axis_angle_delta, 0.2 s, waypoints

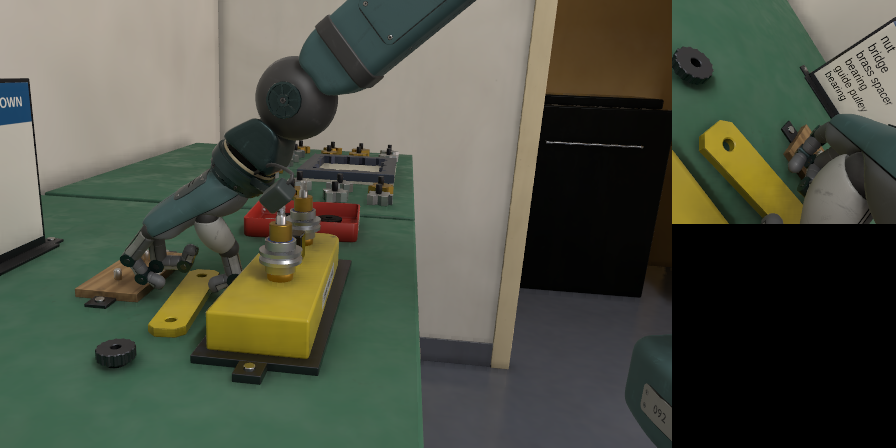R 565 -232 12, -4 -18 -98, 98 -20 0, 28, tips 16 17 107, 16 77 107, 6 44 74. Camera 521 344 245, -19 -95 -26, -98 18 4

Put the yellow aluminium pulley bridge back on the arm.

position: -0.1 0.0 -1.0; rotation: 0.63 -0.35 -0.69 0.8; gripper: 2.9; thumb: 0.0 0.0 0.0; index: 0.0 0.0 0.0; middle: 0.0 0.0 0.0
